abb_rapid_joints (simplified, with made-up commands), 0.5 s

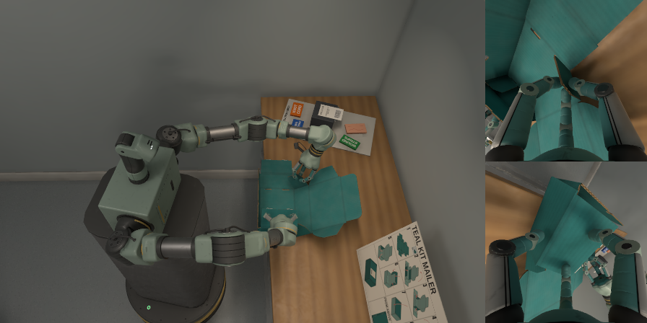R joints 117 2 -145 85 -3 38 79, 514 81 958, -10 57 -82, -14 81 58, 78, tips 0 -46 147, 41 24 147, -40 23 146. L joints 75 35 -59 45 143 -143 -30, 568 329 925, -28 -32 -91, 8 93 -35, 10, tips 0 13 147, 13 -7 147, -10 -6 147. Torso joints 364. Base. Camera 509 -607 2356, -12 56 -82, 98 21 0
T_ROB_R: MoveAbsJ [116.6,1.5,-145.3,85.0,-3.1,38.3,79.3], v10, fine, tool0;
T_ROB_R: g_MoveTo 77.5;
T_ROB_R: Set_thumb [0.0,-46.4,146.9];
T_ROB_R: Set_index [40.9,23.6,146.7];
T_ROB_R: Set_middle [-40.4,23.3,146.4];
T_ROB_L: MoveAbsJ [75.1,34.7,-58.5,45.5,142.6,-142.9,-30.4], v10, fine, tool0;
T_ROB_L: g_MoveTo 10.1;
T_ROB_L: Set_thumb [0.0,13.4,146.5];
T_ROB_L: Set_index [12.7,-7.0,146.8];
T_ROB_L: Set_middle [-9.7,-5.8,147.2];
Set_torso [364.1];
Set_base [0.0,0.0,0.0];

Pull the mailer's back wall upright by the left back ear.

T_ROB_R: MoveAbsJ [116.6,1.4,-145.3,85.1,-3.1,38.1,79.5], v10, fine, tool0;
T_ROB_R: g_MoveTo 75.2;
T_ROB_R: Set_index [38.9,21.6,146.7];
T_ROB_R: Set_middle [-39.9,23.6,146.5];
T_ROB_L: MoveAbsJ [70.8,41.1,-55.6,63.4,136.0,-134.8,-26.5], v150, fine, tool0;
T_ROB_L: g_MoveTo 0.0;
T_ROB_L: Set_thumb [0.0,-1.8,140.2];
T_ROB_L: Set_index [-4.0,3.2,138.2];
T_ROB_L: Set_middle [7.6,4.7,137.5];
